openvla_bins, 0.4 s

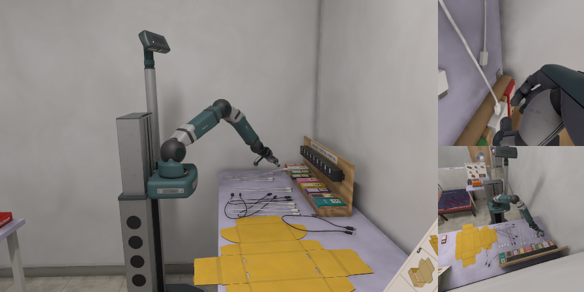R 374 119 1854, 78 61 10, 4 -21 98, 11, tips 18 28 106, 18 66 107, 6 43 74. Base. Camera 580, -3 -98 -20

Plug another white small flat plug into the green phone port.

111 142 90 128 132 117 30 128 128 128 128 128 128 128 128 128 128 128 128
